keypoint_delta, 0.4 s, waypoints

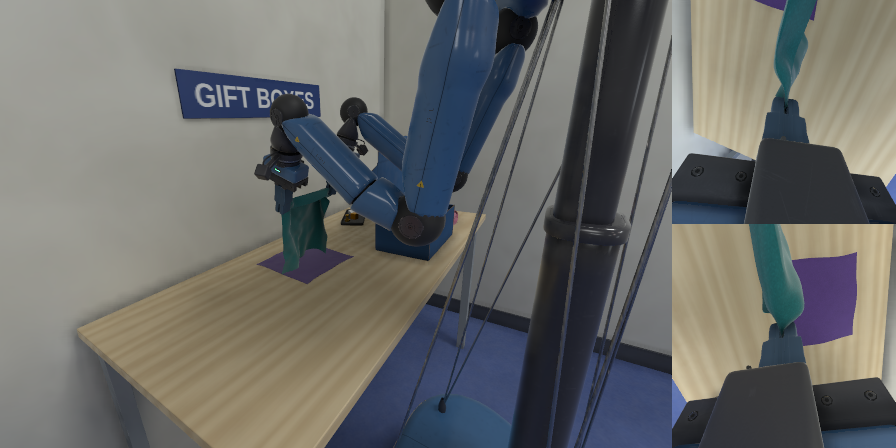R -22 187 901, -32 95 0, -79 -27 55, 3. L -135 187 724, -19 92 33, 80 34 -49, 2. Base. Camera 471, -1 31 95, 100 4 0

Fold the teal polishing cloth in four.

R498497500502501500495499505 L498498500495498505502500501 B500500500
